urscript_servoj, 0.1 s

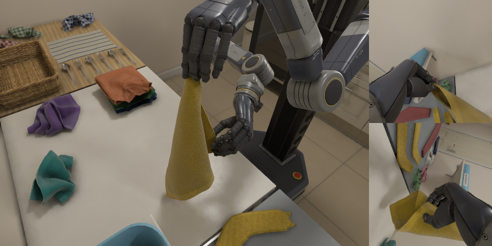R joints -10 48 -61 79 -12 -54 -19, 582 162 956, 89 -18 -41, 20 98 0, 25, tips 15 27 124, 21 67 125, 4 66 125, -13 66 122, -28 69 110. L joints 4 75 -29 83 -6 -102 35, 647 153 1187, 39 15 -91, -85 -31 -42, 0, tips 15 -42 125, 22 -53 127, 4 -48 124, -12 -47 121, -28 -49 109. Torso joints 558. Base. Camera 853 434 1415, -39 -58 -71, -83 56 0
servoj([-0.1674, 0.8458, -1.0624, 1.3800, -0.2056, -0.9357, -0.3277]) # right
rq_move(188) # right
set_thumb([0.015, 0.027, 0.124]) # right
set_index([0.021, 0.067, 0.125]) # right
set_middle([0.004, 0.066, 0.125]) # right
set_ring([-0.013, 0.066, 0.122]) # right
set_little([-0.028, 0.069, 0.110]) # right
servoj([0.0730, 1.3020, -0.5109, 1.4477, -0.1037, -1.7739, 0.6110]) # left
rq_move(255) # left
set_thumb([0.015, -0.042, 0.125]) # left
set_index([0.022, -0.053, 0.127]) # left
set_middle([0.004, -0.048, 0.124]) # left
set_ring([-0.012, -0.047, 0.121]) # left
set_little([-0.028, -0.049, 0.109]) # left
set_torso([0.558])
set_base([0.000, 0.000, 0.0000])

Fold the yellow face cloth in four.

rq_move(206) # right
set_thumb([0.015, 0.030, 0.124]) # right
set_index([0.021, 0.063, 0.125]) # right
set_middle([0.004, 0.061, 0.125]) # right
set_ring([-0.013, 0.060, 0.122]) # right
set_little([-0.028, 0.063, 0.110]) # right
set_thumb([0.022, -0.088, 0.096]) # left
set_index([0.018, -0.024, 0.112]) # left
set_middle([0.005, -0.038, 0.118]) # left
set_base([0.000, 0.000, 0.0001])
